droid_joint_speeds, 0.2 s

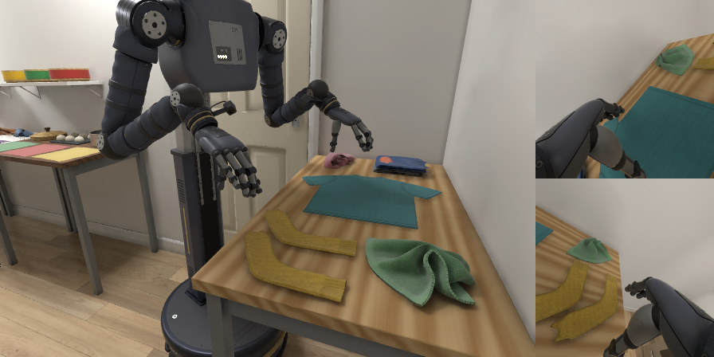R joints -18 17 -3 137 5 -71 14, 406 -233 953, 17 0 -99, 99 0 17, 96, tips 15 -12 123, 21 106 124, 4 106 125, -13 107 122, -28 104 102. L joints -18 21 -4 137 6 -70 18, 404 237 952, 17 0 -99, -99 0 -17, 96, tips 15 12 123, 21 -106 124, 4 -106 125, -13 -107 122, -28 -104 102. Torso joints 812. Base. Camera 866 -611 1172, -66 68 -32, 72 69 -2

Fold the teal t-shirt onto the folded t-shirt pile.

[0.00, 0.00, 0.00, 0.00, 0.00, 0.00, 0.00, 0.00, 0.000, 0.000, 0.000, 0.000, 0.000, 0.000, 0.000, 0.000, 0.000, 0.000, 0.000, 0.000, 0.000, 0.000, 0.000, 0.00, 0.00, 0.00, 0.00, 0.00, 0.00, 0.00, 0.00, 0.000, 0.000, 0.000, 0.000, 0.000, 0.000, 0.000, 0.000, 0.000, 0.000, 0.000, 0.000, 0.000, 0.000, 0.000, 0.000, 0.000, 0.000, 0.50]
